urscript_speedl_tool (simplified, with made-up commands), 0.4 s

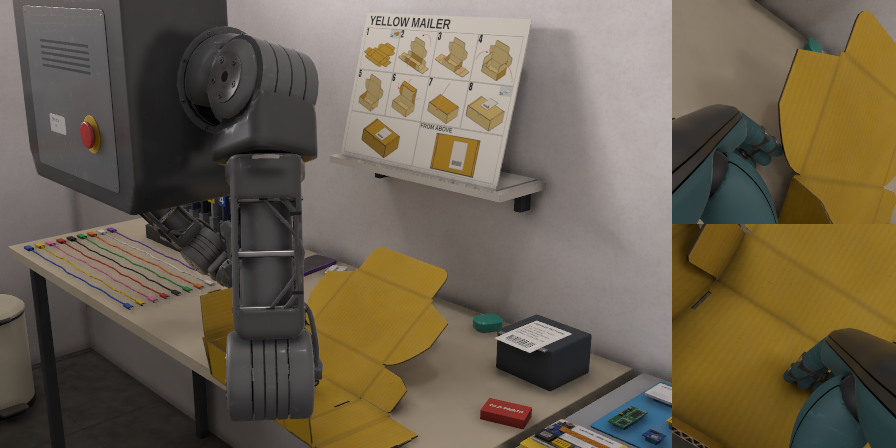R -112 641 1252, -33 94 -12, 73 33 60, 96, tips 15 -9 122, 21 103 125, 4 107 125, -13 108 121. L -108 616 1478, 36 26 -89, -80 -41 -44, 96, tips 17 10 123, 21 -106 124, 4 -106 125, -13 -107 122. Base. Camera 1440, 0 29 96, 100 1 0

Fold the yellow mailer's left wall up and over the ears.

right: speedl(in_tool([0.000, 0.000, 0.000, 0.00, 0.00, 0.00]), a=5)
right: rq_move(0)
right: set_thumb([0.000, 0.000, 0.000])
right: set_index([0.000, 0.000, 0.000])
right: set_middle([0.000, 0.000, 0.000])
right: set_ring([0.000, 0.000, 0.000])
left: speedl(in_tool([0.019, 0.041, 0.069, -0.37, -0.15, 0.05]), a=5)
left: rq_move(71)
left: set_thumb([-0.004, -0.064, 0.006])
left: set_index([0.000, 0.027, 0.009])
left: set_middle([0.000, 0.020, 0.003])
left: set_ring([0.000, 0.017, 0.000])
set_base([0.000, 0.000, 0.000])
